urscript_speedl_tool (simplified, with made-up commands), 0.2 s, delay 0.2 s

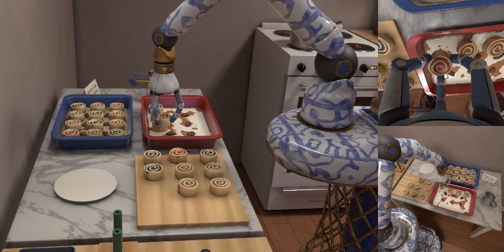R -54 542 1246, 0 100 1, 47 -1 88, 41, tips 0 -30 146, 24 14 146, -24 14 146. Base. Camera 631, 2 41 91, 100 -5 0

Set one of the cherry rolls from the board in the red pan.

speedl(in_tool([0.003, -0.005, 0.100, 0.00, 0.00, 0.00]), a=5)
rq_move(187)
set_thumb([0.000, 0.000, 0.000])
set_index([0.000, 0.000, 0.000])
set_middle([0.000, 0.000, 0.000])
set_base([0.000, 0.000, 0.00])
